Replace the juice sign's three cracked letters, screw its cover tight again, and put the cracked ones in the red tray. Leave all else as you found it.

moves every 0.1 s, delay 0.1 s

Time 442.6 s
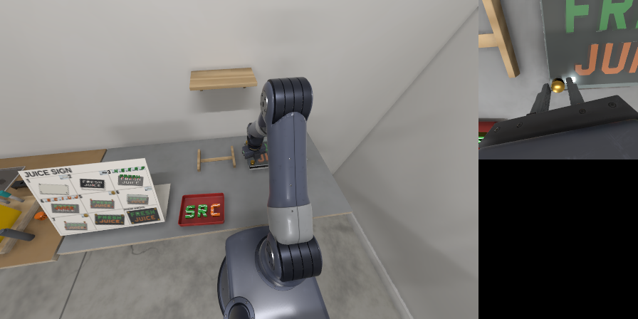C552 R515674376500600500594500533031e522549324 E492552

R500499499500496500500
R500499499500477500500
R500499500500456500500
R501499500500446500500
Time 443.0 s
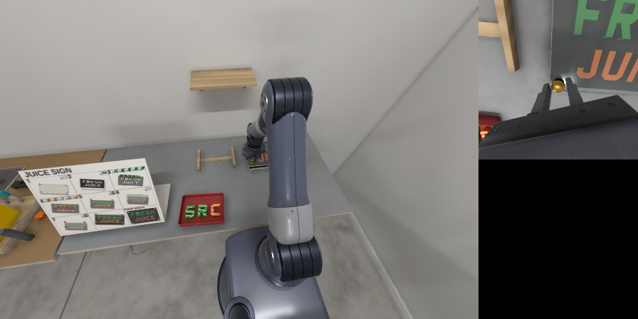C552 R515674376500600499578500563031e522549324 E492552

R501499499500445500500
R501499499500445500500
R500499499500445500500
R500500499500445500500
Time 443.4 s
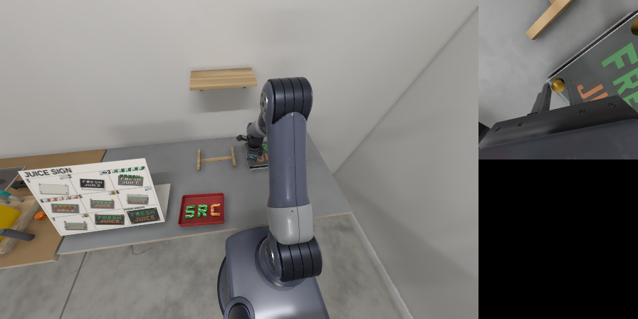C552 R515673376500600500505500600031e522549324 E492552

R500500499500445500500
R501499499500445500500
R501499499500444500500
R501499499500445500500
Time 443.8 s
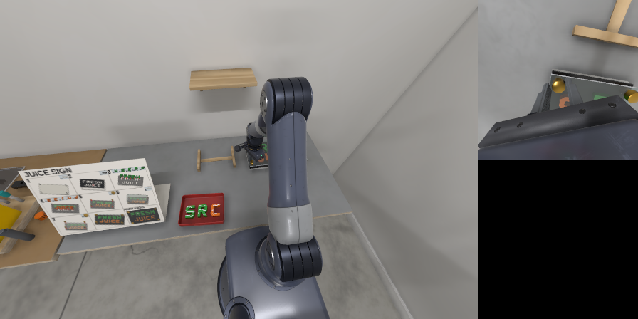C552 R515673376500600500429500571031e522548324 E492552

R500500499499445500500
R500500500499445500500
R500499500500445500500
R501499499500445500500
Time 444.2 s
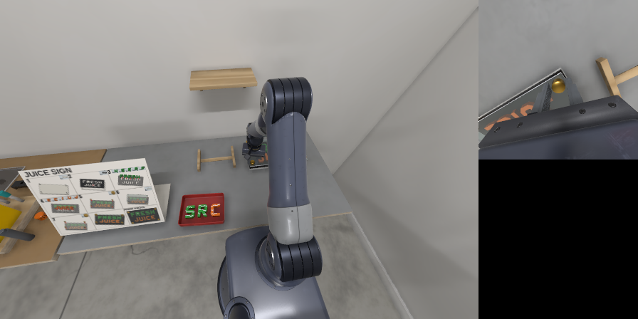C552 R514674376500600500400500495031e522549324 E492552

R501499499500445500500
R501500499500445500500
R500500499500445500500
R500499499500444500500
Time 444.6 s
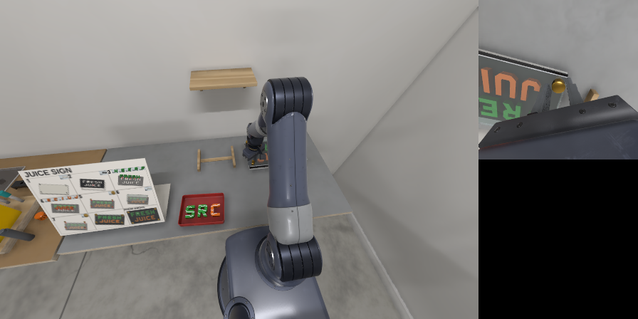C552 R515674376500600500437500422031e522549324 E492552

R501499499500445500500
R501499499500445500500
R500499499500445499500
R500499500500445499500
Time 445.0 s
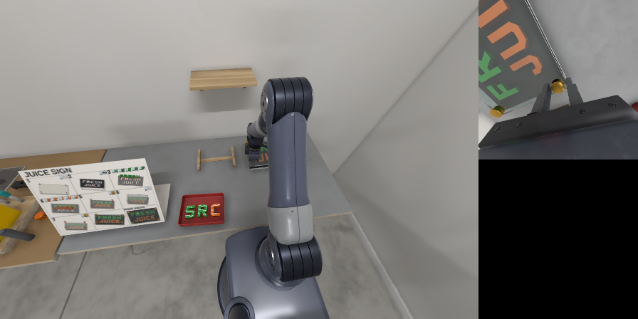C552 R515673376500600500516500401031e522549324 E492552

R501500500500445500500
R501500499500444500500
R501499499500445500500
R500499499500445500500
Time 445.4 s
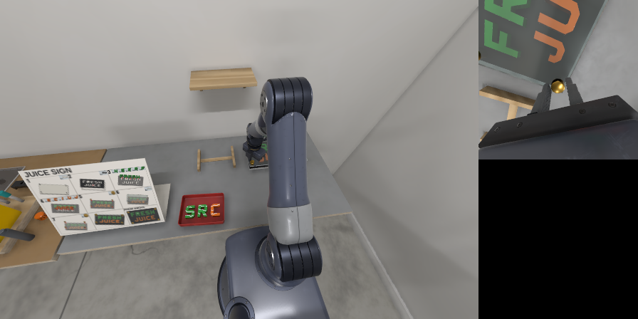C552 R517678379500600500584500446031e524553327 E492552

R500499499500448500500
R500500499500468500500
R501500499500489500500
hold
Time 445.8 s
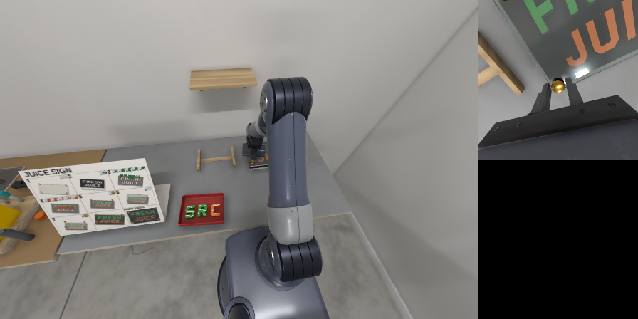C552 R515674376500600500600500493031e522549324 E492552

R501499499500500500486
hold
hold
hold
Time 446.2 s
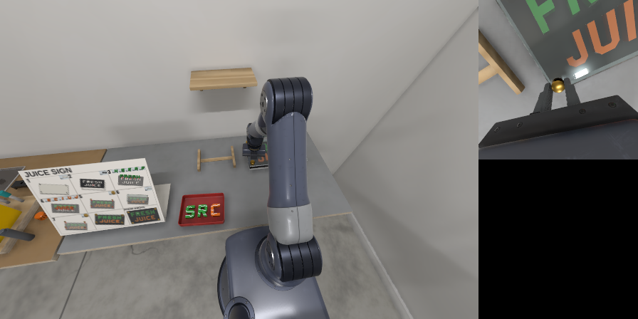C552 R515674376500600500600500493025e522549324 E492552

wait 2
R501499500500524500490
R501499500500547500500
R501499500500555500500
R501499500500555500500
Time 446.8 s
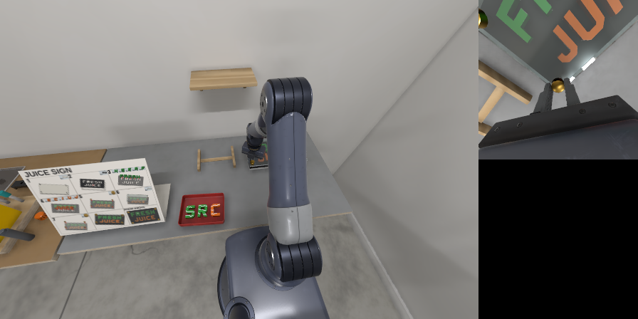C552 R514674376500600500581500442025e522549324 E492552

R501499500501556500500
R502499499501556500500
R502499499501556500500
R502499499501557500500
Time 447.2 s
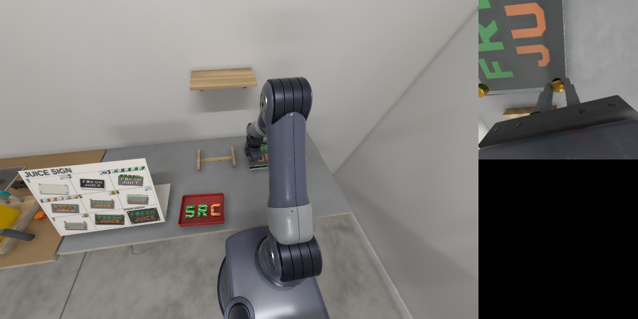C552 R514674376500600500511500401025e522549324 E492552

R502499499501556500500
R502499499501555500500
R502499499501556500500
R502499498501556500500
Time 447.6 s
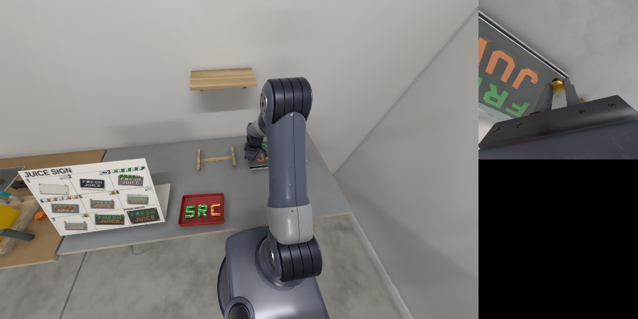C552 R514674376500600500433500425025e522549324 E492552

R502499498500556500500
R502499498500556500500
R501499498500556500500
R501499498500555500500
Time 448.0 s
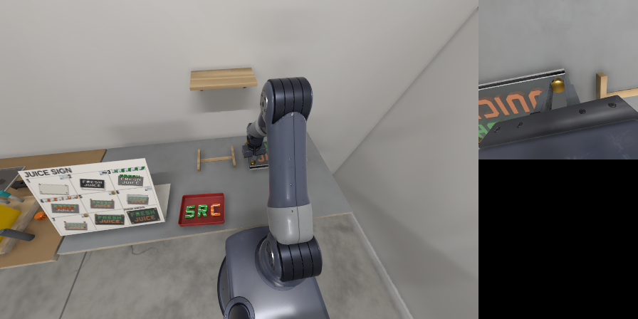C552 R515674376500600500400500500025e522549324 E492552

R501499498500556500500
R501499498500556500500
R501499498500556500500
R501499498500556500500
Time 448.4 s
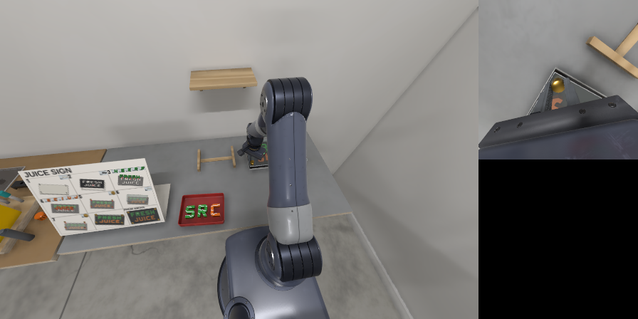C552 R515674376500600500432500574025e522549324 E492552

R501499498501556500500
R500499498501556500500
R500499499500555500500
R500499499501555500500
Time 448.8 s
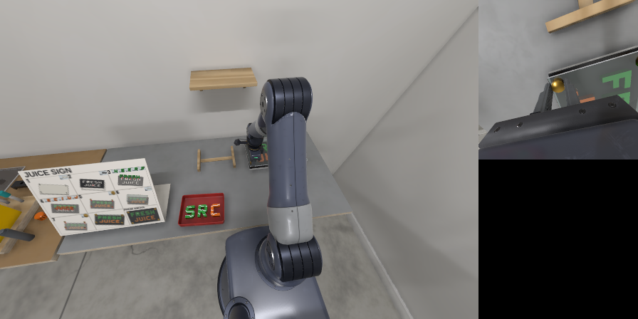C552 R515674376501600500510500599025e522549324 E492552

R500499499501555500500
R500499499501555500500
R500499499501556500500
R500499499501551500514
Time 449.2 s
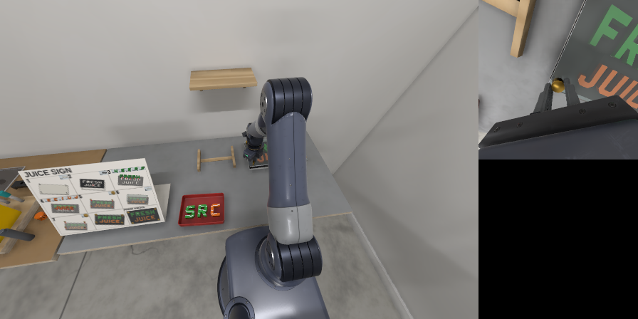C552 R517678379500600499581500559025e524553327 E492552

R501499499501532500507
R501499500501511500500
hold
R500500499500496500500
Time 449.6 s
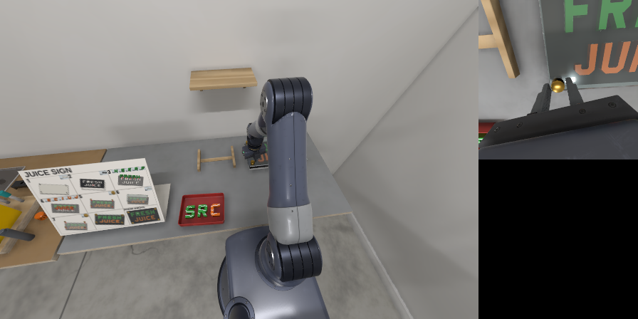C552 R515674376500600500594500533032e522549324 E492552

R500500499500477500500
R500499499500456500500
R501499499500447500500
R501499499500445500500
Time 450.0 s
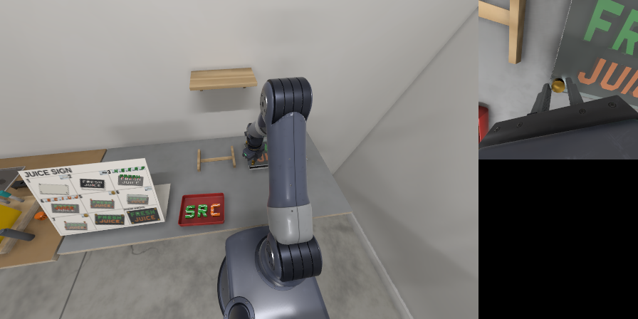C552 R515674376500600500562500578032e522549324 E492552

R501500499500445500500
R500500499500445500500
R500499499500445500500
R501499499500446500500
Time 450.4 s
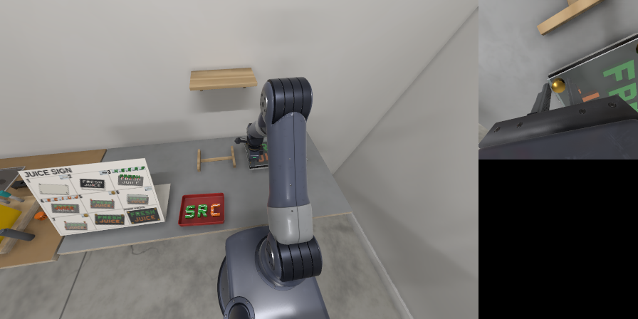C552 R514674376500600500484500599032e522549324 E492552

R501499499500445500500
R500500500500445500500
R500499500500445499500
R501499499500445499500
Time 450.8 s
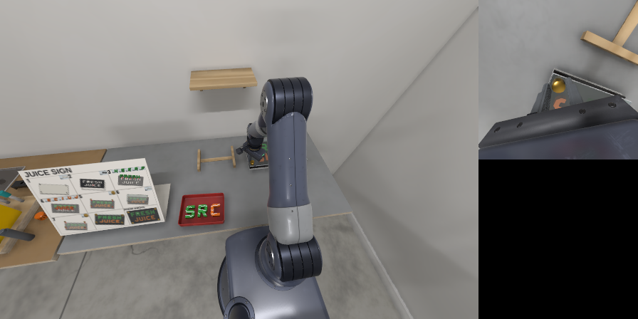C552 R515674376500600500416500555032e522549324 E492552

R501499499499444500500
R501500499499444500500
R500500499500445500500
R500499499500445500500
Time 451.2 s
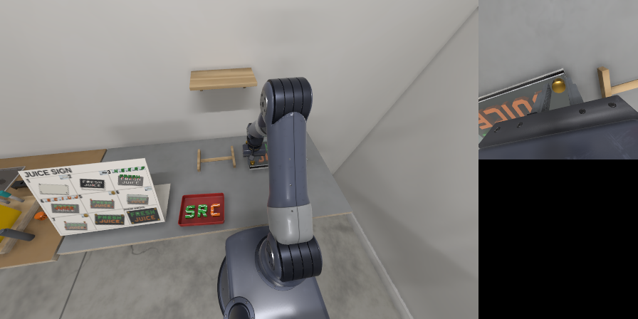C552 R515674376500600500404500474032e522549324 E492552

R500499499500445500500
R501499500500445500500
R501499499500445500500
R501500499500445500500
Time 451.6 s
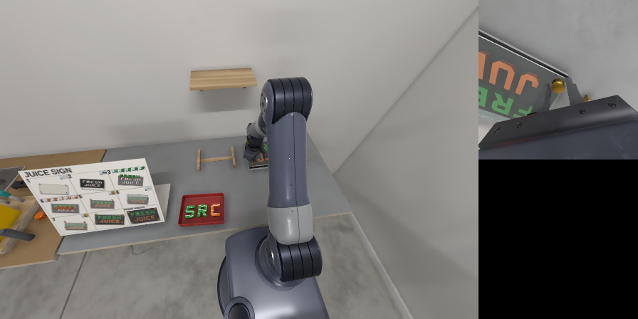C552 R515674376500600500455500411032e522549324 E492552

R500500499500445500500
R500499500500445499500
R500499499500445499500
R501499499500445500500
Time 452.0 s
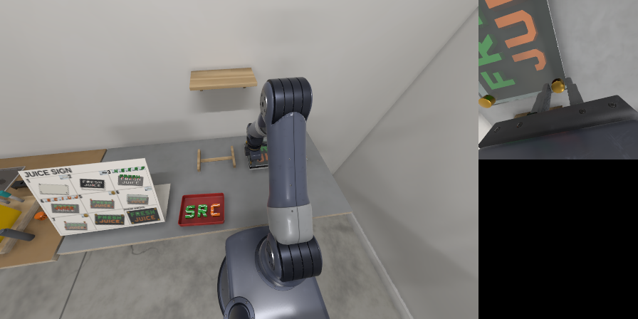C552 R514674376501600500536500407032e521549324 E492552

R501499499500444500500
R501499499500444500500
R500500499500445500500
R501500500500449500500
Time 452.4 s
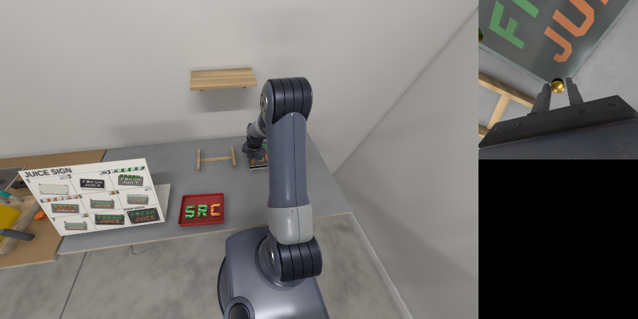C552 R515674376500600500594500465032e522549324 E492552

R501499499500469500500
R500499499500489500500
R500499499500498500500
R500500499500500500486
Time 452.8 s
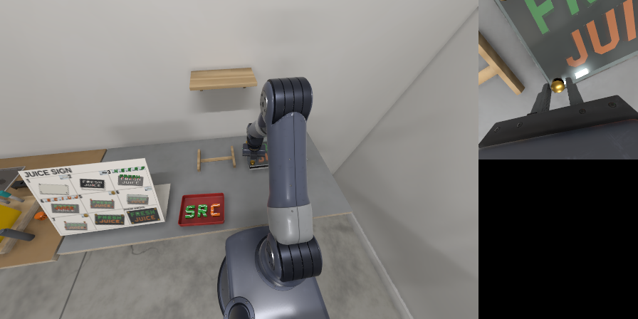C552 R514674376500600500600500492032e522549324 E492552

hold
hold
R501499500
hold
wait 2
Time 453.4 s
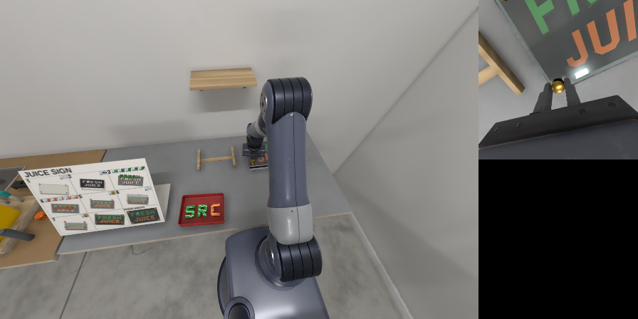C552 R514674376500600500600500492025e522549324 E492552

hold
hold
R501499499500500500490
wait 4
R501499499500523500500
R501499499500545500500
R501499499500553500500
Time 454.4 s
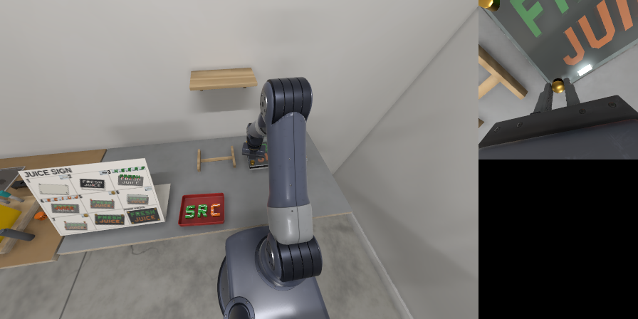C552 R515674376500600500592500460025e522549324 E492552

R501499499500553500500
R501499499501553500500
R501499499501554500500
R501499499501554500500
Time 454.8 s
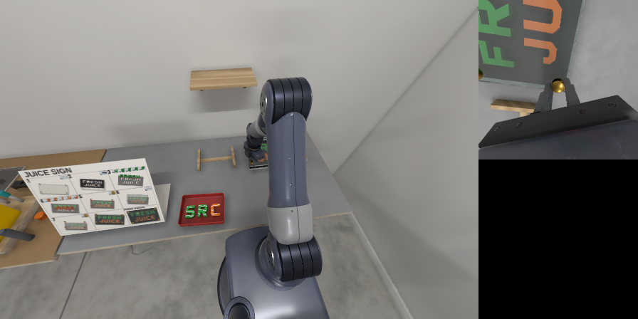C552 R515674376501600500534500406025e522549324 E492552

R501499499501553500500
R501499499501553500500
R501499499501553500500
R501499499501553500500
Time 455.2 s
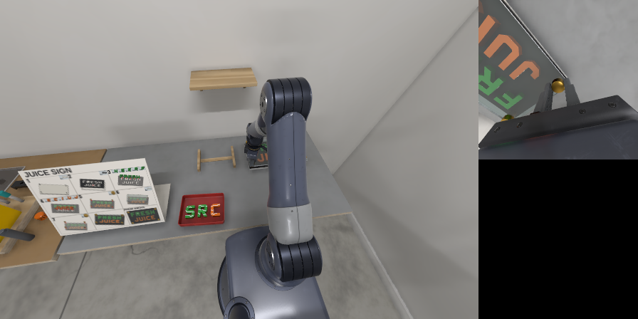C552 R515674376500600499455500411025e522549324 E492552

R501499499501553500500
R501500499501553500500
R501500499501554500500
R501499499501554500500
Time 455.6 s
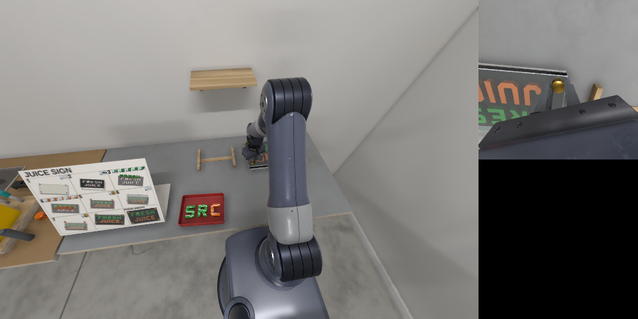C552 R514674376500600500404500471025e522549324 E492552

R501499499500553500500
R501499499500554500500
R501499499500554500500
R501499499500553500500
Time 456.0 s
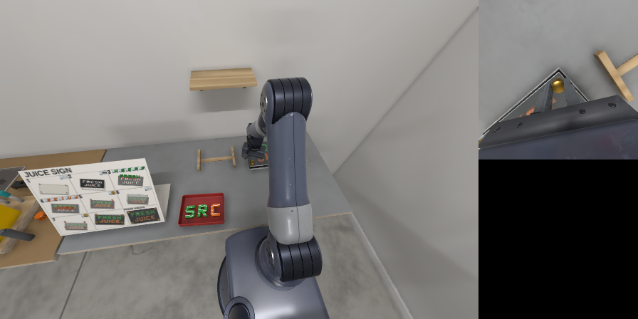C552 R515674376500600500413500550025e522549324 E492552

R501499499500551500500
R501499499500538500500
R501499499500525500500
R501499499500519500500
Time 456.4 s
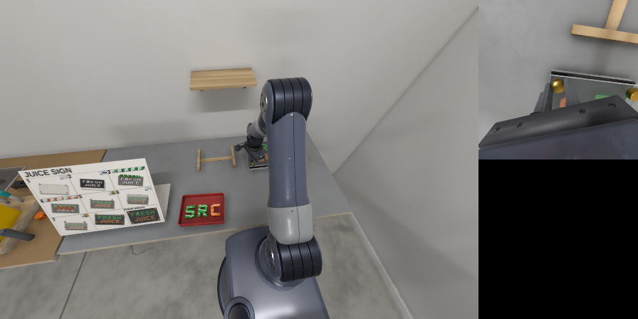C552 R515674376500600500456500590025e522549324 E492552

R501499499500518500500
R501499499500518500500
R501499499500518500500
R501499499500518500500
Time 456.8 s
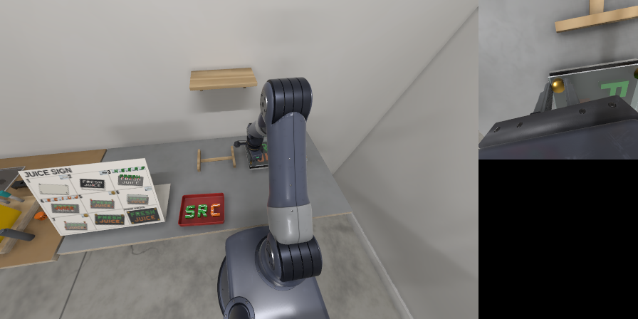C552 R515674376500600500482500598025e522549324 E492552

R501499499500518500500
R501499499500518500500
R501499499500517500500
R501499499500514500500
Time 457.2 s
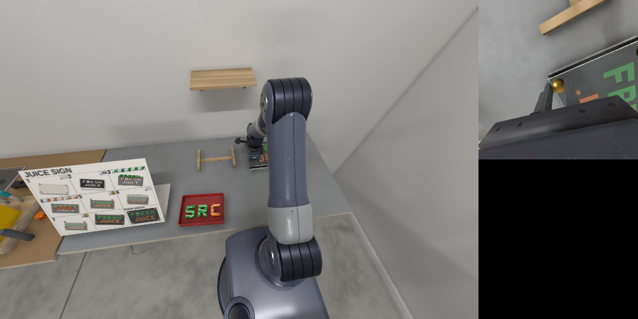C552 R515674376500600500508500600025e522549324 E492552

R501499499500509499500
R501499499500500500500
hold
hold
